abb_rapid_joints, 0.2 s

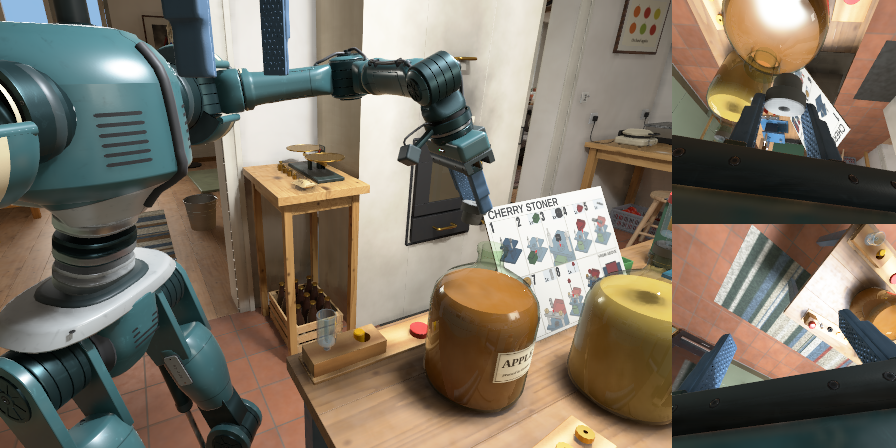R joints 122 46 -80 103 -58 115 -114, 366 -199 550, 0 0 -100, 0 100 0, 110. L joints 98 33 -94 91 71 -86 87, 580 171 344, 41 17 -90, -45 89 -4, 40. Torso joints 459. Base. Camera 501 -472 543, -22 90 -37, 97 24 1
T_ROB_R: MoveAbsJ [122.3,45.5,-80.1,102.6,-58.1,115.3,-113.6], vmax, fine, tool0;
T_ROB_R: g_MoveTo 110.0;
T_ROB_L: MoveAbsJ [97.7,32.9,-94.1,91.1,70.6,-85.6,86.6], vmax, fine, tool0;
T_ROB_L: g_MoveTo 40.1;
Set_torso [459.4];
Set_base [0.0,0.0,0.0];

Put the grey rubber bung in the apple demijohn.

T_ROB_R: MoveAbsJ [122.3,45.5,-80.1,102.6,-58.1,115.2,-113.6], vmax, fine, tool0;
T_ROB_L: MoveAbsJ [97.4,28.5,-96.8,89.3,62.5,-83.8,87.3], vmax, fine, tool0;
T_ROB_L: g_MoveTo 31.5;
Set_base [-0.3,-0.1,0.0];
